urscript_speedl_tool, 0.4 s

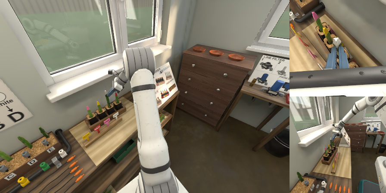R -247 508 641, -68 72 -15, -21 0 98, 4. Camera 730, 0 64 77, 100 0 0

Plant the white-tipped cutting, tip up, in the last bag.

speedl(in_tool([-0.012, 0.001, 0.012, 0.00, 0.00, 0.00]), a=5)
rq_move(255)
